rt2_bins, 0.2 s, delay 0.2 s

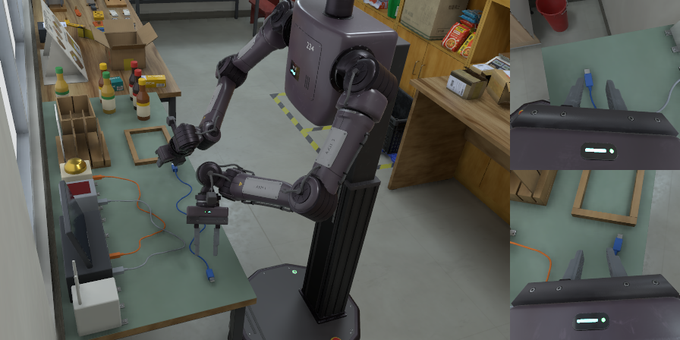R 455 -262 74, 18 -60 -78, -96 -28 0, 39. L 447 180 71, 19 59 -78, 95 -30 0, 38. Base. Camera 757 1118 1032, -34 -75 -57, -93 36 9

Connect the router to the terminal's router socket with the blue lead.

0 118 122 128 128 129 100 165 128 128 128 128 128 128 168 128 128 128
